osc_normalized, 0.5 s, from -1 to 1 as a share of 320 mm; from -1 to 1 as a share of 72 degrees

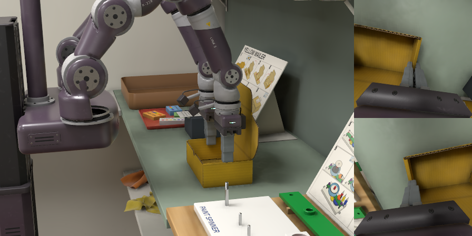R 422 -181 79, 0 -1 -100, 2 100 -1, 0. L 430 24 66, 0 -2 -100, 2 100 -2, 8. Base. Camera -5 -1613 584, 19 95 -26, 98 -21 -2

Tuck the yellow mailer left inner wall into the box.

[0.000, 0.000, 0.000, 0.000, 0.000, 0.000, 0.99, -0.002, -0.002, -0.003, 0.023, -0.003, 0.000, 0.51, 0.000, 0.000, 0.000]
